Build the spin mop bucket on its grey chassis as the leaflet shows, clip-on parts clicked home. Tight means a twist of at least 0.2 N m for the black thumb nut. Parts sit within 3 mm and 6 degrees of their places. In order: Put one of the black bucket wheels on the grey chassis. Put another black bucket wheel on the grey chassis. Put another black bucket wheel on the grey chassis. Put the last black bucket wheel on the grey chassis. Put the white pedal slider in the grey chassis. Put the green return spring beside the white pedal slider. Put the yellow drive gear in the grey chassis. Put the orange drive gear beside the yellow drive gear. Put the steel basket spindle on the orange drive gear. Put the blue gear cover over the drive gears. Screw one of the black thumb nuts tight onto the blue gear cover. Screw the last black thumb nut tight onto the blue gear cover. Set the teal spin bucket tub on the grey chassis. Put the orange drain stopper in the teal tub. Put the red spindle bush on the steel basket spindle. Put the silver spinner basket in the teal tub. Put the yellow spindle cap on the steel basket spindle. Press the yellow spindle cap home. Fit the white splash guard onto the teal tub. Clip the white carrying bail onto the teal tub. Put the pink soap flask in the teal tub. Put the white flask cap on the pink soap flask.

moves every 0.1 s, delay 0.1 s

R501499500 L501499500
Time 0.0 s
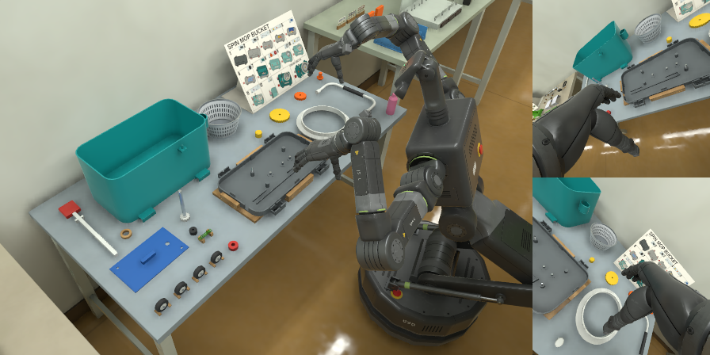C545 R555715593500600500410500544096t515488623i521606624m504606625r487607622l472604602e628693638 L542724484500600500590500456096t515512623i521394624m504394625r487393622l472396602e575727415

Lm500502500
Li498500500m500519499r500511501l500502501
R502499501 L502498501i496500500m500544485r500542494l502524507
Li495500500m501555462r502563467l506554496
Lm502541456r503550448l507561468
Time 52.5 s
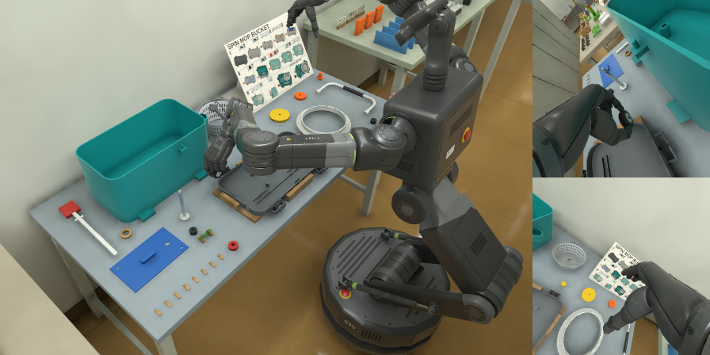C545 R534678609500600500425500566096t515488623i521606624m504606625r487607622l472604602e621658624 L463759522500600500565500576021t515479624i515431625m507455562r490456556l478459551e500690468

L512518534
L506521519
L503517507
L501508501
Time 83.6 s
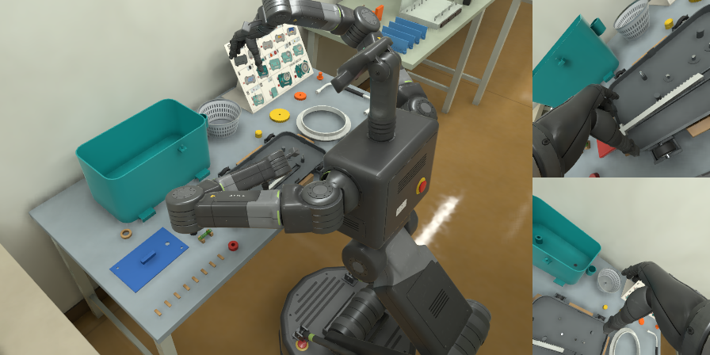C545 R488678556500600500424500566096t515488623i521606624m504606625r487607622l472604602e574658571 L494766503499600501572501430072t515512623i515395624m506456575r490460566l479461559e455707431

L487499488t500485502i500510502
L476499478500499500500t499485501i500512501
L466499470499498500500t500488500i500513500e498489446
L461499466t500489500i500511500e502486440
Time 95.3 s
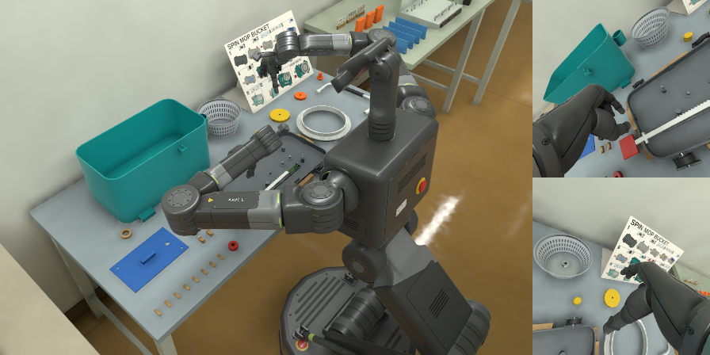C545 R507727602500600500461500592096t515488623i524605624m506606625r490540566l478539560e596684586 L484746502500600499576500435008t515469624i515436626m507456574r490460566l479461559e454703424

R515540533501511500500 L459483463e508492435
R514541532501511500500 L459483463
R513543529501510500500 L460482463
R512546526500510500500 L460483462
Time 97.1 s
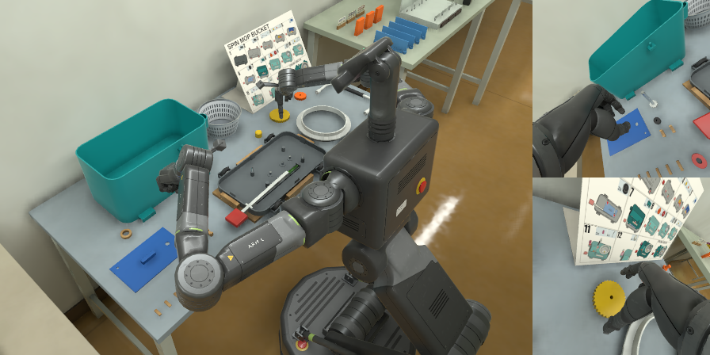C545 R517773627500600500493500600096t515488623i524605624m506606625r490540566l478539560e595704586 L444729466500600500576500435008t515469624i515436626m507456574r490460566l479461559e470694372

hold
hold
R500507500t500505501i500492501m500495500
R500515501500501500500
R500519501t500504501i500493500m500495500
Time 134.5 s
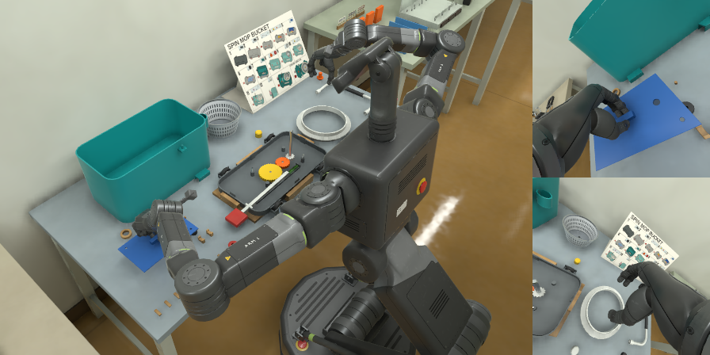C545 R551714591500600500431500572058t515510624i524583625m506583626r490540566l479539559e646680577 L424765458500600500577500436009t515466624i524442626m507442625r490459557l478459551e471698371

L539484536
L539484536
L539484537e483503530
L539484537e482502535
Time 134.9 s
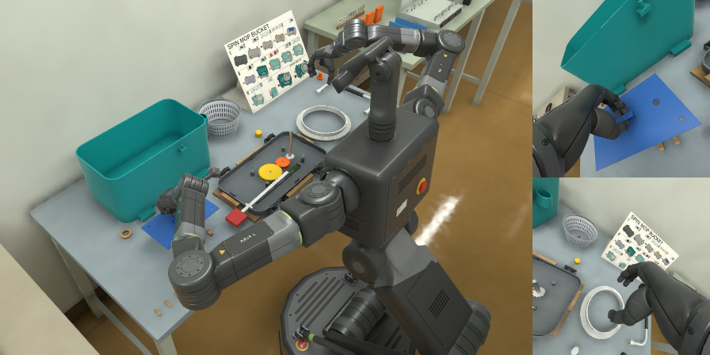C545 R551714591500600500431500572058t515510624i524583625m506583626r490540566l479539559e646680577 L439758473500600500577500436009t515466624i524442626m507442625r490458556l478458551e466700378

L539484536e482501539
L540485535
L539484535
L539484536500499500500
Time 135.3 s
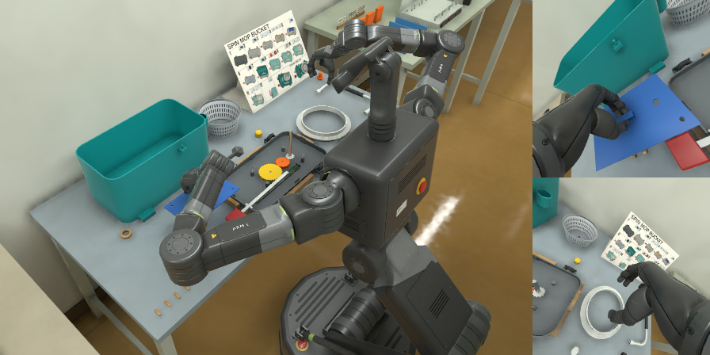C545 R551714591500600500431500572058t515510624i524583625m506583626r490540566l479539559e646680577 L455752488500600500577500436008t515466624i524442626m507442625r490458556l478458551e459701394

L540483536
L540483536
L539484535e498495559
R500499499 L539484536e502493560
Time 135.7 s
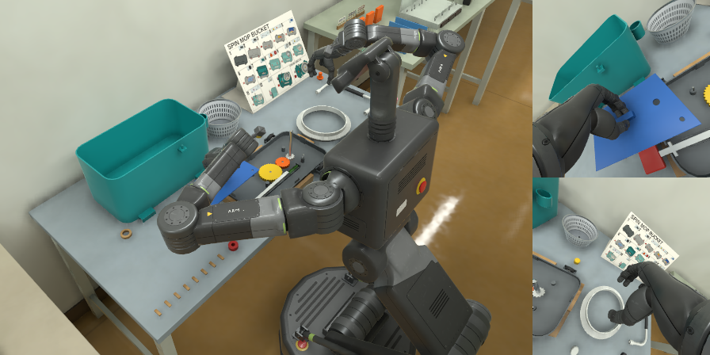C545 R551714592500600500431500572058t515510624i524583625m506583626r490540566l479539559e646680577 L471746503500600500578500437008t515466624i524442626m507442625r490458556l478458551e454702416

L539484535e506492559
L539484535e510493559
L538484535e515492557
L538484535e519492555
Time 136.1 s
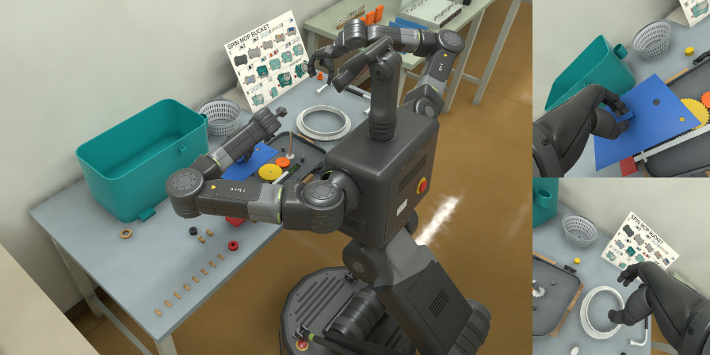C545 R551715592500600500431500572058t515510624i524583625m506583626r490540566l479539559e646680577 L486740518500600500578500437008t515466624i524442626m507442625r490458556l478458551e456699441

L539484535e522483552
L540486535e525474549
L538490534e527469544
L535499531e528480539
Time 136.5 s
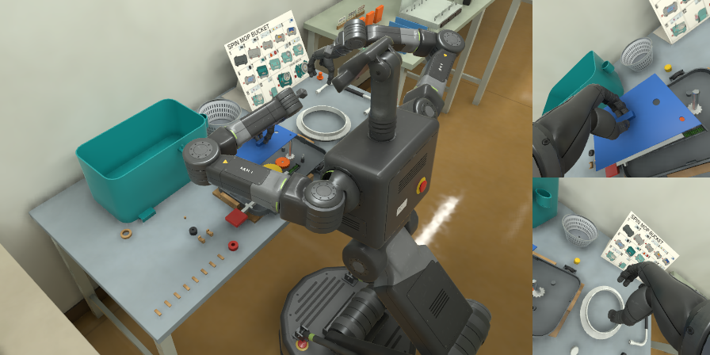C545 R551715592500600500431500572058t515510624i524583625m506583626r490540566l479539559e646680577 L502734533500600500578500437008t515466624i524442626m507442625r490458556l478458551e465693462

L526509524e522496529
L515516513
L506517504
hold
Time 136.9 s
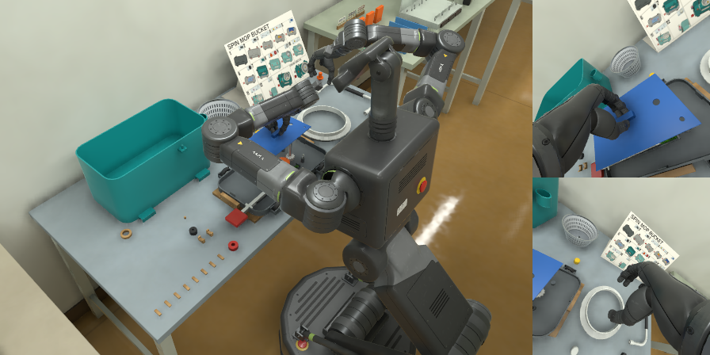C545 R551715592500600500431500572058t515510624i524583625m506583626r490540566l479539559e646680578 L513737544499600500578500437008t515466624i524442626m507442625r490458556l478458551e473689475

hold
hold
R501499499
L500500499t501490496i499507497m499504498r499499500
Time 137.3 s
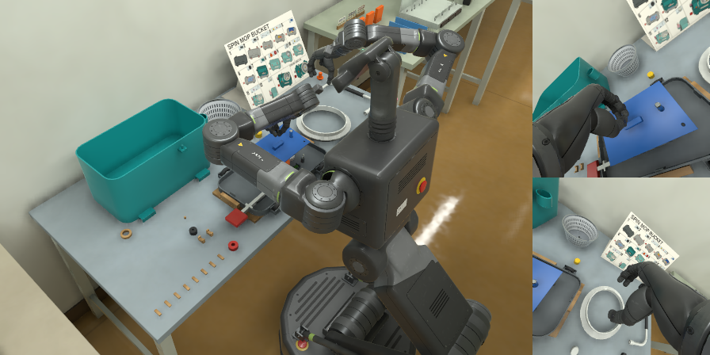C545 R551714592500600500431500572058t515510624i524583625m506583626r490540566l479539559e646680578 L514739544500600500578500437000t516456621i523448624m506448622r490458556l478458551e474690475

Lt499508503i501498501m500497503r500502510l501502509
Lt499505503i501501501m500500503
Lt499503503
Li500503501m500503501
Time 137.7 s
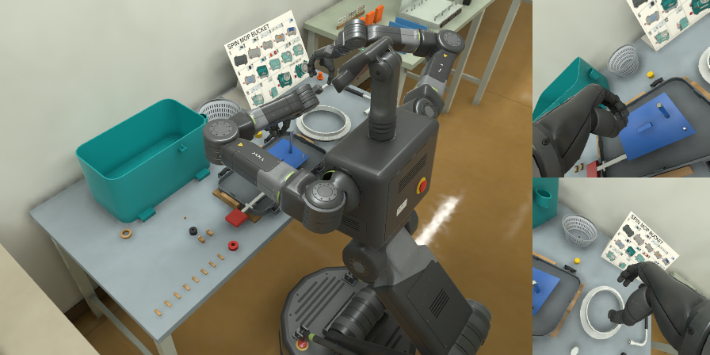C545 R551715592500600500431500572058t515510624i524583625m506583626r490540566l479539559e646680577 L514740544500600500578500437000t515460623i523447625m506447625r490460564l479461557e474691475

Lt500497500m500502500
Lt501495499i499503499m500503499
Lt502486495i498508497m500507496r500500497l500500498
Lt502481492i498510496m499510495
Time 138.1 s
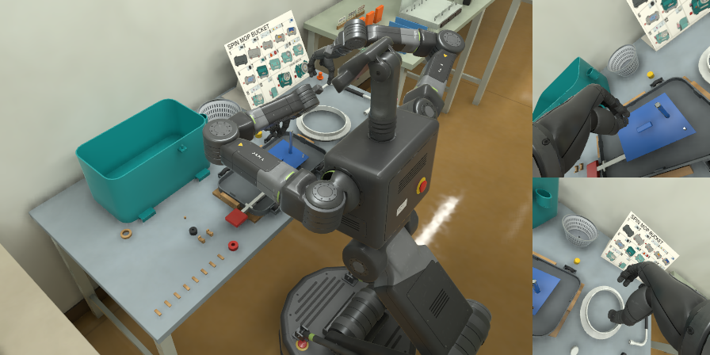C545 R551715592500600500431500572058t515510624i524583625m506583626r490540566l479539559e646680577 L514740544500600500578500437000t515459624i524449626m506449626r490460566l479461560e474691475

Lt501490497i499505498m499505498r500500497l501500497
Lt500498499i499501499m500501499r500500497l501499497
Lr500500497
L497494500500501500500t500498499i499501499m500500499l500500499
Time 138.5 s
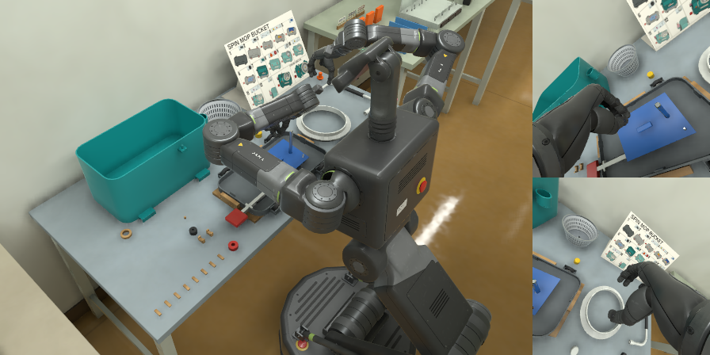C545 R551715592500600500431500572058t515510624i524583625m506583626r490540566l479539559e646680577 L514740544500600500578500437000t515458624i524450625m506450625r490460562l479460556e474691475

L491485504500506500500t500505500i501494501m500493501r500500501l501501501
L484474508500511500500t500514501i502485501m500484501r500499503l501501503
L479468510501515500500t500518500i501480501m500482500r500500504l500501504
L477465511501518500500i499486500m500487500r499499503l500500503
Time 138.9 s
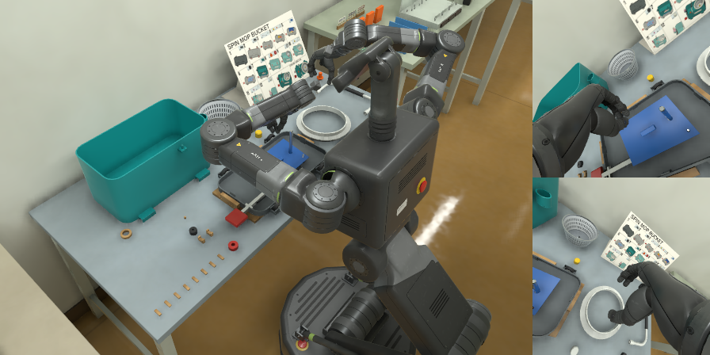C545 R551715592500600500431500572058t515510624i524583625m506583626r490540566l479539559e646680577 L510735546500600500572500431005t515463624i524444626m506443625r490460562l480461556e472688473

L477465511500519500500t500507500r500500502e490485483
L478465511500518500500l500500501e492485485
L480467510500517500500
L481469509501516500500
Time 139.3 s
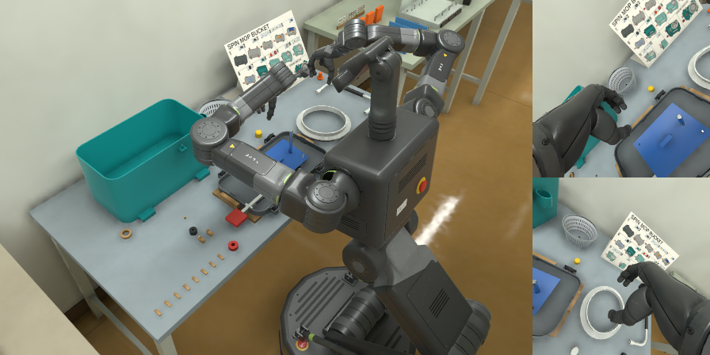C545 R551714592500600500431500572058t515510624i524583625m506583626r490540566l479539559e646680577 L501721551500600500553500415031t515476624i524430626m506430625r490459565l479461559e468682466

L483473508501513500500
L486479506500509500500
L493488503
hold
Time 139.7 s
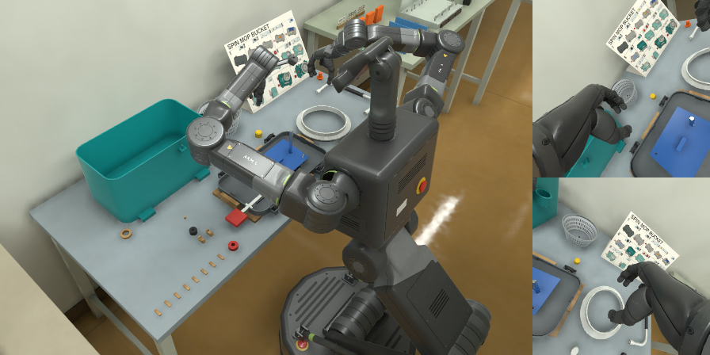C545 R551715592500600500431500572058t515510624i524583625m506583626r490540566l479539559e646680577 L494710555500600500536500407032t515477624i523430626m506430625r491459566l479461560e467680463

L501499498501500500500
hold
hold
hold
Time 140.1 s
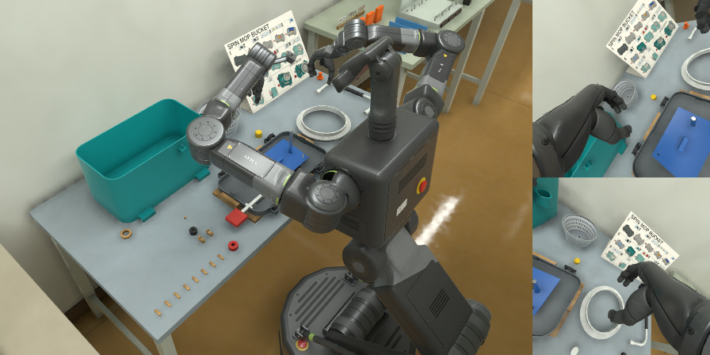C545 R551715592500600500431500572058t515510624i524583625m506583626r490540566l479539559e646680577 L494709555500600500535500406032t515477624i523430626m506430625r491459566l479461560e466679463

hold
hold
L500500497
hold
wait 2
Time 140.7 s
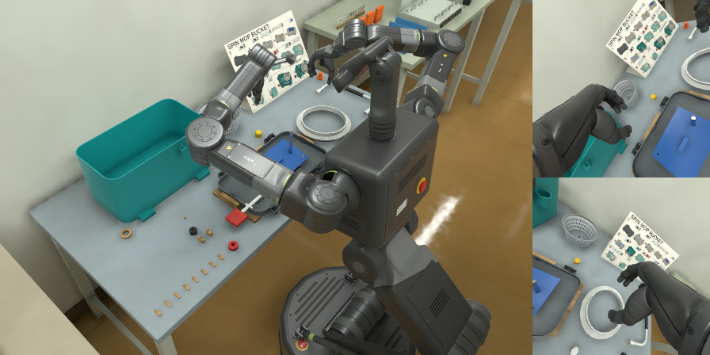C545 R551715592500600500431500572058t515510624i524583625m506583626r490540566l479539559e646680577 L494710555500600500535500406032t515477624i523430626m506430625r491459566l479461560e466680463

L500498500
hold
hold
L500499499
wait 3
L508511494501497501500t500502500i500498500m500498500
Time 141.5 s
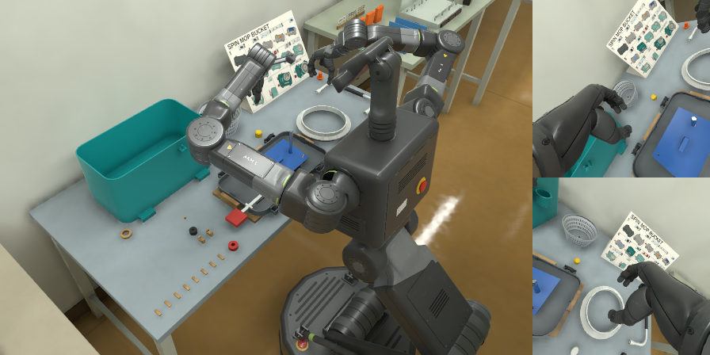C545 R551715592500600500431500572058t515510624i524583625m506583626r490540566l479539559e646680577 L493710555500600500535500406032t515477624i523430626m506430625r491459566l479461560e466680463

L516524489502493502500
L523537484503489502500m500498500
L525542483503486502500e502512506
L527547483504485503500
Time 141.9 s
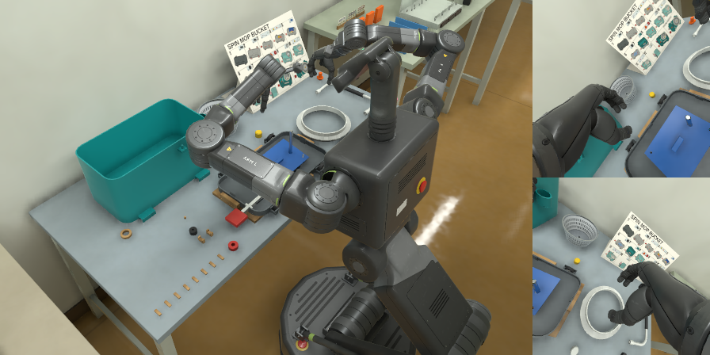C545 R551715592500600500431500572058t515510624i524583625m506583626r490540566l479539559e646680577 L499718552498600503543503410035t515478624i523428626m507428625r491459566l479461560e466683463

L526549483504484504500
L524551485504483503500
L521551487504483503500
L516550489503485503500e517529521
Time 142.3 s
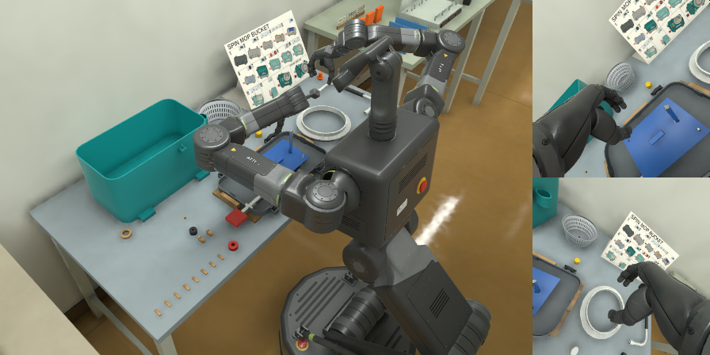C545 R551715592500600500431500572058t515510624i524583625m506583626r490540566l479539559e646680577 L509738546492599507562510422036t515478624i523428626m507428625r491459566l479461560e469691469

L511546492503488503500e516526517
L506538495502491502500e512522511
L504529497501495501500
L501515498
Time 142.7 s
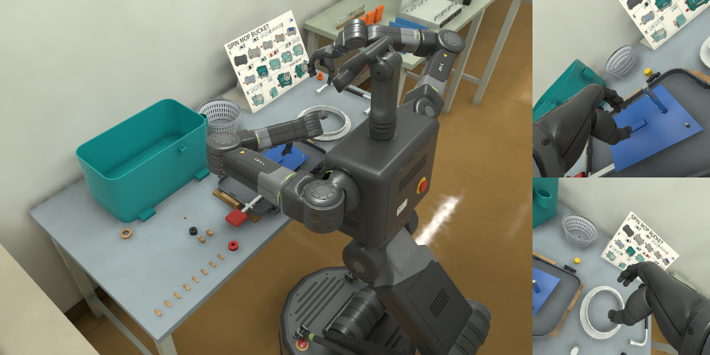C545 R551715592500600500431500572058t515510624i524583625m506583626r490540566l479539559e646680577 L514758543487599509574516435036t515478624i523428626m507428625r491459566l479461560e475702476

hold
hold
hold
hold
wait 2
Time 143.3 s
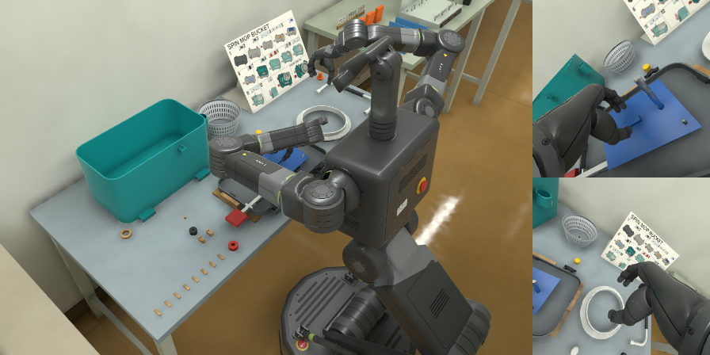C545 R551715592500600500431500572058t515510624i524583625m506583626r490540566l479539559e646680577 L514762543486599509575516436036t515478624i523428626m507428625r491459566l479461560e476705476

hold
L500506499501499500500t500495500i500507500m500505500
L500513499
L500516499501500500500t500495500i500507499m500506500
L500514499t500496500i500507499m500506500
L500509499t500496500i500506500m500506500
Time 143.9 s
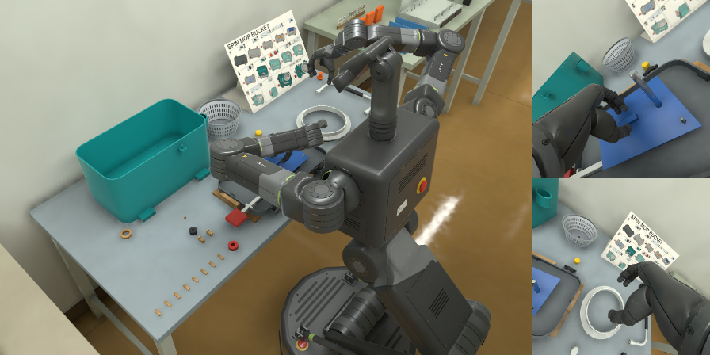C545 R551715592500600500431500572058t515510624i524583625m506583626r490540566l479539559e646680577 L514766543486599510576517437025t515474624i523435626m507433626r491459566l479461560e477708476

L501505499t500496500m500506500
L500501499t500496500i500505500m500506500
Lt500496500i500506500m500506500
Lt500495500i500501500m500506500
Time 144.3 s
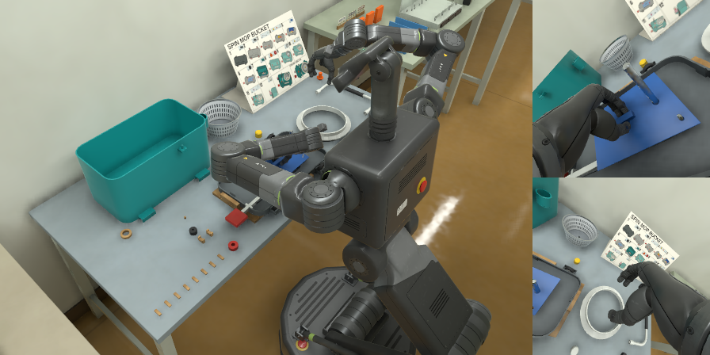C545 R551715592500600500431500572058t515510624i524583625m506583626r490540566l479539559e646680577 L514769543486599510575517437014t515469624i524441626m507440626r491459566l479461560e477710476

Lt500496499i500503499m500502499
Lt501488496i499506497m499505497r500500498l500500498
Lt502481493i498510496m499509495r500500497l500500497
Lt502479492i498511496m499510495l501500497
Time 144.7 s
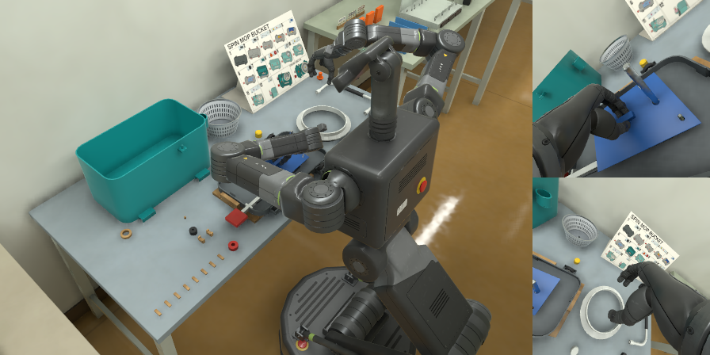C545 R551715592500600500431500572058t515510624i524583625m506583626r490540566l479539559e646680577 L514769543486599510575517437010t515467624i524443625m506443626r491459565l479461559e477710476

Lt502479492i498512496m499511495r499500497l501499497
Lr499500497
L500497499500500499500l500500498
L499495500498501496500r500499497l500500498
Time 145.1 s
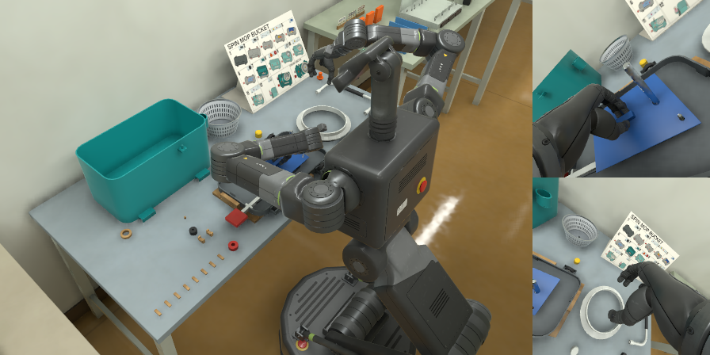C545 R551715592500600500431500572058t515510624i524583625m506583626r490540566l479539559e646680577 L514769543486599510575517437008t515467624i525443626m506443625r490460561l479460555e477710476

L498492501496501494500e495492497
L497490502494501492500m500510495r500499497l500499498
L497490502494501492500
L497491501496501493500
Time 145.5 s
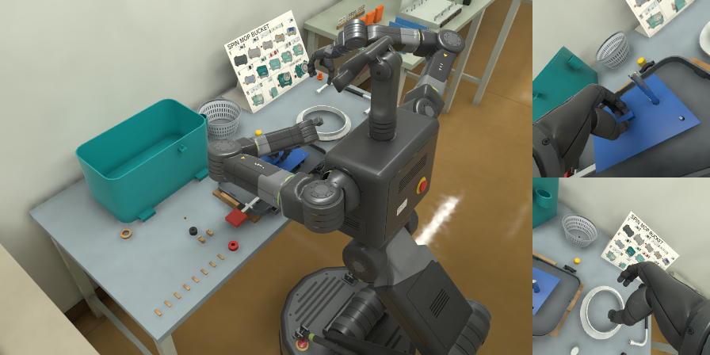C545 R551715592500600500431500572058t515510624i524583625m506583626r490540566l479539559e646680577 L514767544495600504576506435008t515467624i525443626m506443625r490459558l479460553e475707475

L498494500498501495500r500499499l500499498
L499496499499501498500
L500498499
hold
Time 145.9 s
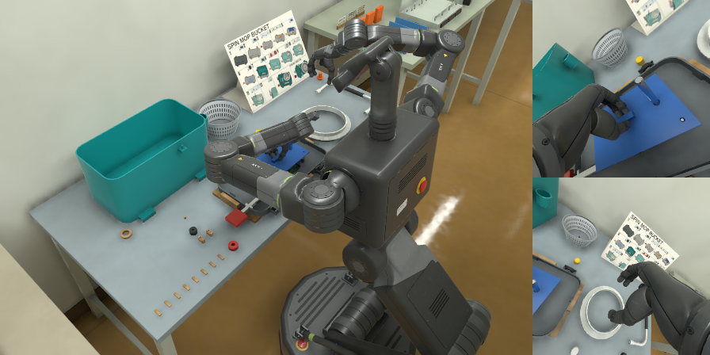C545 R551715592500600500431500572058t515510624i524583625m506583626r490540566l479539559e646680577 L513765544501600501575500434008t515467624i525443626m507443625r490458557l478459551e473707473

hold
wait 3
L500500498
hold
hold
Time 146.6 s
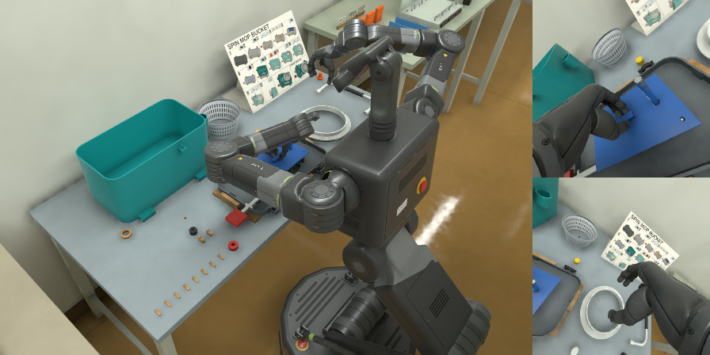C545 R551715592500600500431500572058t515510624i524583625m506583626r490540566l479539559e646680577 L513765544501600501575500434008t515467624i525443626m507443625r490458557l478459551e473707473

L500498499
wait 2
L500498499500500501500
L500499499501499502500
L500502499501499502500i496512495r500499499
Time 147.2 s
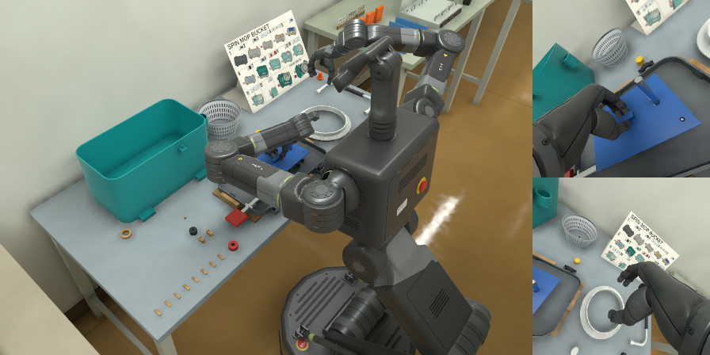C545 R551715592500600500431500572058t515510624i524583625m506583626r490540566l479539559e646680577 L513765544500600501575500434008t515467624i525443626m507443625r490458557l478459551e474707473

L500505499
L500506499
L500505499
L500503499
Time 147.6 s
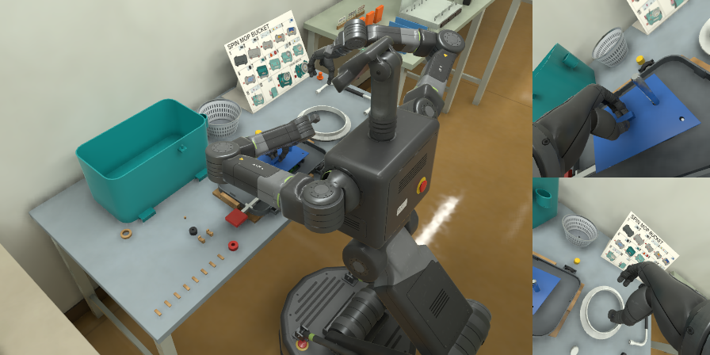C545 R551715592500600500431500572058t515510624i524583625m506583626r490540566l479539559e646680577 L513767544499600501576502435008t515467624i523443626m507443625r490457556l478458551e474708474

hold
hold
hold
L500504498
L500509498
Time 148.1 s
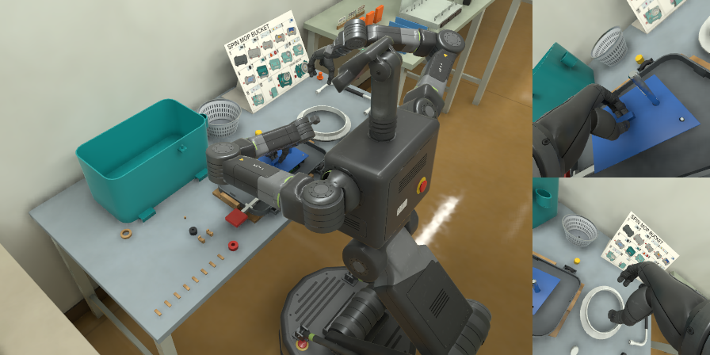C545 R551715592500600500431500572058t515510624i524583625m506583626r490540566l479539559e646680577 L513768544499600501576502434008t515467624i523443626m507443625r490457556l478458551e474708474

L500508498
hold
hold
L500499499t502484495i499509497m499507497
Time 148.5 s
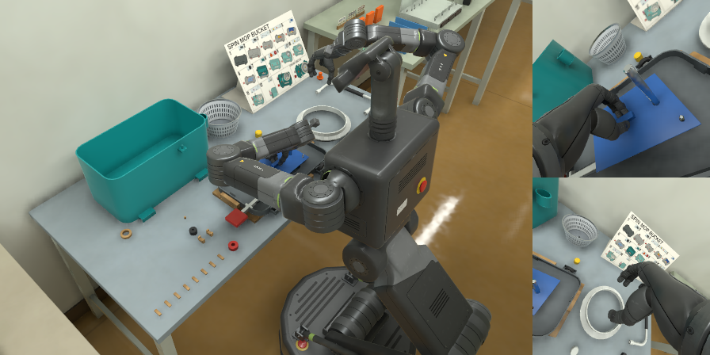C545 R551715592500600500431500572058t515510624i524583625m506583626r490540566l479539559e646680577 L513771544499600502576502435008t515467624i523444625m507443625r490457556l478458551e475710474

Lt501494499i500503499m500502499
Lt500501500i500499500m500499500
Lt500501500i499499500m500499500
Lt500501500i499498500m500498500
Lt500502500i500498500m500498500
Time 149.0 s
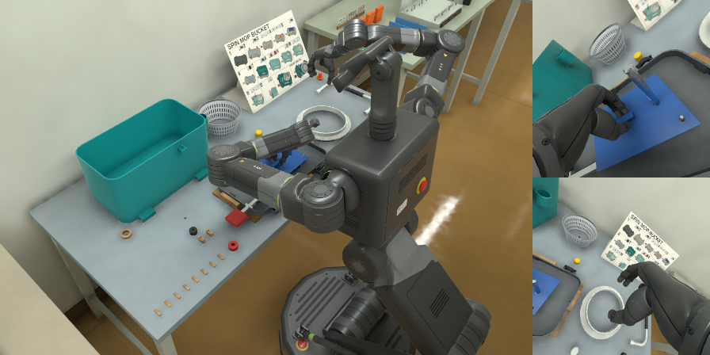C545 R551715592500600500431500572058t515510624i524583625m506583626r490540566l479539559e646680577 L513771544499600501576502435013t515469625i523442626m506442626r490457556l478458551e475710474

Lt500505500i500493500m500493500r500501501l500501501
Lt500505500i501493500m500493500r500501502
Lt500502500r500502506l500501504
Lr500501504l501501504
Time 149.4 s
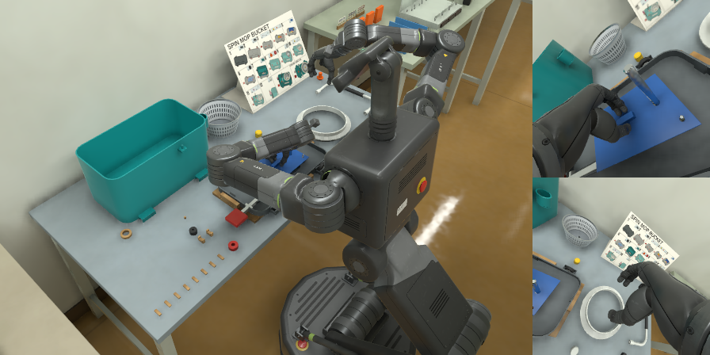C545 R551715592500600500431500572058t515510624i524583625m506583626r490540566l479539559e646680577 L513771544499600501576502435024t515474625i523435626m506435626r490458557l478459552e475710474

R502500499t500503500i500497500m500497500 L500497499t500499500l501501506
R511507503i499498500m500498499 L499486498r500502503e498490501
R522515507500501500500t501509500i499496500m500496499r500501498l500500499 L497474495r500502503l500501504e495483499
R533523511500502500500t500501500i500499500m500499500r500501500l500500501 L488465485r500501503l500500502e486479488
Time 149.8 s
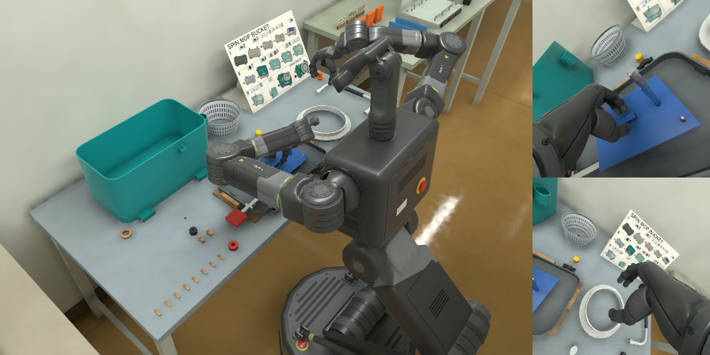C545 R554717593500600500431500572053t515512624i524581625m506581625r490540566l479539559e648681577 L513768544499600502576502434024t515473625i523434626m506434626r490460562l479461558e474709474

R540528514500503500500t500507500i500496500m500496500r500500499l500500499 L478463474e478479475
R542531515500503500500t500498500i501500500m500501500r500500501l500500501 L469469465r500499502e472481463
R542531515500503500500t500498500i500501500m500501500 L465475460e472484456
R543532515500504500500 L462480457e473486449
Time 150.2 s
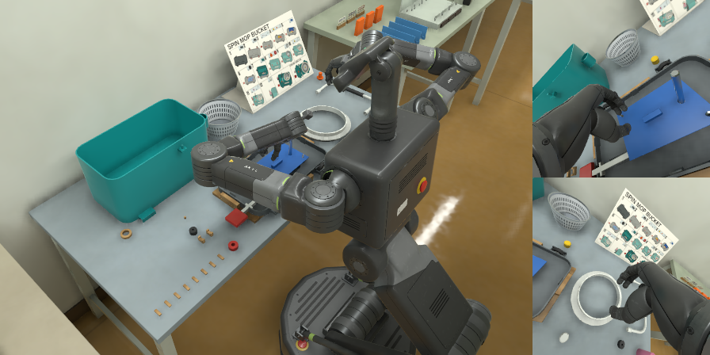C545 R570729599500600499434500575047t515516624i524578625m506579625r490540566l479539559e661694569 L504755533498600502576502435024t515473625i523434626m506434626r490460565l478461559e466701464

R543531516501504499500 L462482458499500500500e477487447
R542531516501503499500 L463484458e481490444
R543531516500503499500 L463484457499500499500e485489439
R542531516500504500500e517522469 L462484457e490489437
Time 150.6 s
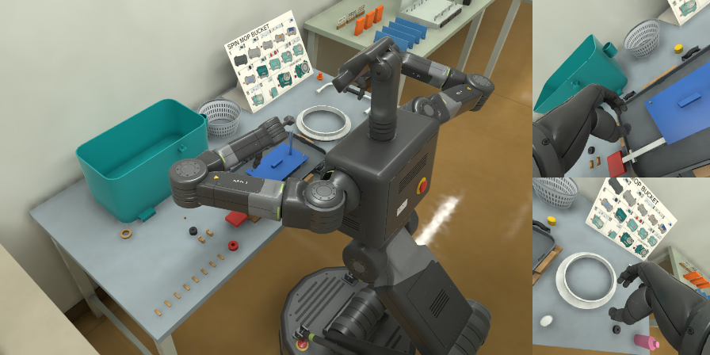C545 R587742606500600500437500578051t515514624i524580625m506580625r490541566l479539560e672707557 L488748516499600501576502435024t515473625i523434626m506434626r490460566l478461559e456696442

R543532516500504500500e514520470 L462484457e494490434
R541533515500503500500e513510474 L462484458e500492435
R538534514501503500500e513492480 L462483459e506493436
R532536512501503500500e510480488 L462484458e511496436
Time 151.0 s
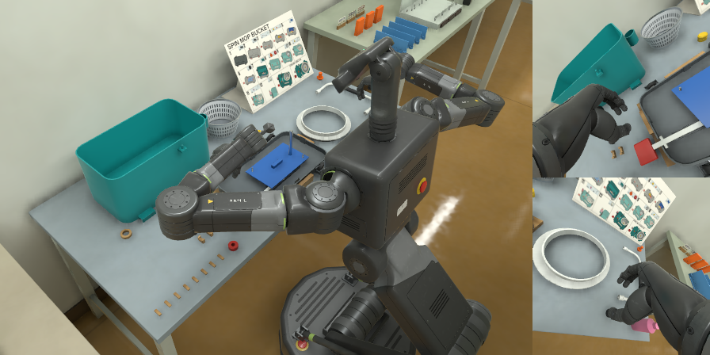C545 R604756613500600499441501581051t515514624i524580625m506580625r490541566l479539560e678714545 L473741499499600501576501435024t515473625i523434626m506434626r490460566l478461559e454692415

R526537510501503499500e507475496 L462484457e516497438
R516533506e502478504 L462484458e520497443
R507526503500501500500e498484506 L462484459
R501514500e499491504 L464485461499500499500
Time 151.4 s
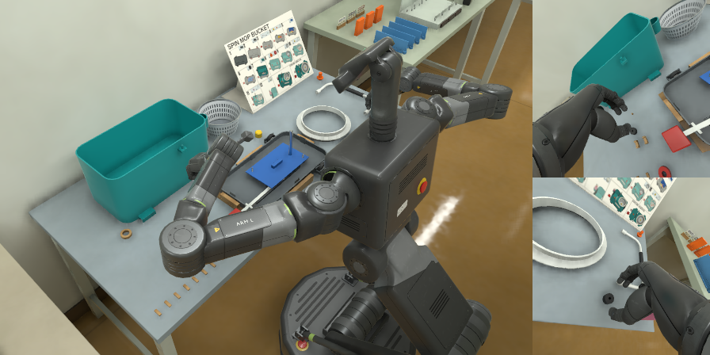C545 R613770617500600500444500583051t515514624i524580625m506580625r490541566l479539560e681705543 L458735482499600501576501434024t515473625i523434626m506434626r490460566l478461559e460690390

L467487463
R499499500 L472488470
L478491476
L488495487
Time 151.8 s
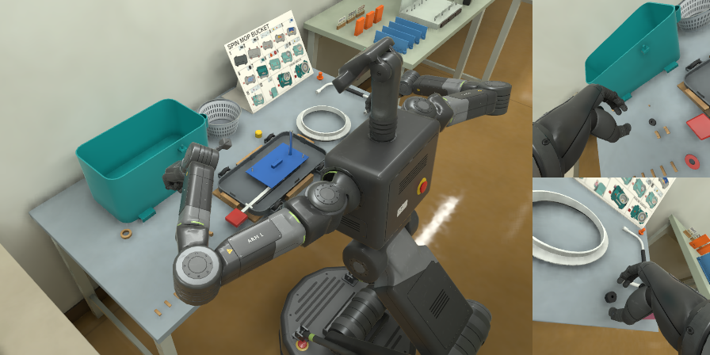C545 R614773617500600500444500583051t515514624i524580625m506580625r490541566l479539560e681703544 L446730468500600500576500434024t515473625i523434626m506434626r490460566l478461559e469691374

hold
hold
hold
hold
